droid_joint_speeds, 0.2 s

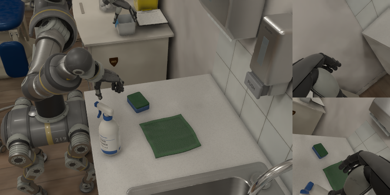R joints -43 72 109 78 106 -115 -51, 304 -631 261, -1 1 -100, 84 55 0, 48, tips 13 11 105, 18 71 106, 3 72 105, -10 71 102, -23 74 92. L joints 126 11 -79 120 -103 105 -74, 466 -77 227, 0 0 -100, -100 0 0, 81, tips 13 10 103, 18 -89 104, 3 -89 105, -11 -90 102, -24 -88 86. Torso joints 201. Camera 235 -1437 917, 18 74 -65, 97 -24 1

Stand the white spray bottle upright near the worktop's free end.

[-0.61, 0.10, 0.25, -0.45, 0.16, 0.04, -0.64, 0.38, 0.000, 0.000, 0.000, 0.000, 0.000, 0.000, 0.000, 0.000, 0.000, 0.000, 0.000, 0.000, 0.000, 0.000, 0.000, -0.01, 0.00, -0.01, -0.01, -0.01, -0.01, -0.01, 0.00, 0.000, 0.000, 0.000, 0.000, 0.000, 0.000, 0.000, 0.000, 0.000, 0.000, 0.000, 0.000, 0.000, 0.000, 0.000, 0.001]
